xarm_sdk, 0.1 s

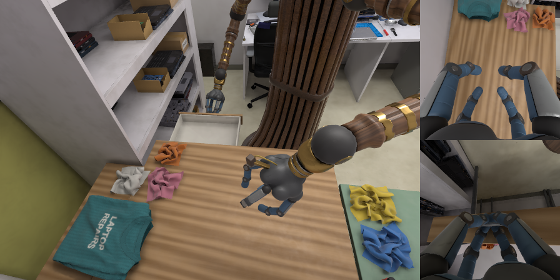R 334 -362 705, 65 26 -72, 21 84 49, 0, tips 0 -12 178, 9 -3 178, 3 6 177, -9 0 178. L 760 363 1100, 35 -39 -85, -12 -92 37, 59, tips 0 39 179, 40 0 179, 0 -39 179, -40 0 179. Base. Camera 1010 542 1699, -38 -55 -74, -74 66 -11
right.set_servo_cartesian([333.5, -362.1, 705.0, 145.5, 29.4, 147.6])
right.set_gripper_position(0)
right.move_thumb(0.0, -12.2, 178.3)
right.move_index(9.4, -3.0, 177.6)
right.move_middle(2.9, 6.1, 176.8)
right.move_ring(-9.2, 0.1, 178.1)
left.set_servo_cartesian([759.7, 363.5, 1099.6, 156.2, -22.0, 1.6])
left.set_gripper_position(258)
left.move_thumb(0.0, 39.5, 178.8)
left.move_index(39.7, 0.1, 179.2)
left.move_middle(-0.2, -39.5, 178.8)
left.move_ring(-39.6, -0.3, 179.2)
base.move(0.0, 0.0, 0.0)

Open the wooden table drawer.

right.set_servo_cartesian([323.2, -364.7, 710.4, 145.4, 29.1, 147.2])
right.move_thumb(0.0, 11.6, 161.8)
right.move_index(-23.4, -0.5, 152.9)
right.move_middle(-0.2, -25.0, 152.1)
right.move_ring(24.3, -0.3, 151.5)
left.set_servo_cartesian([759.0, 363.8, 1099.9, 156.1, -22.0, 1.7])
left.set_gripper_position(259)
left.move_index(39.8, 0.1, 179.1)
left.move_middle(-0.2, -39.6, 178.7)
left.move_ring(-39.7, -0.3, 179.1)
base.move(-0.2, 0.1, 0.0)
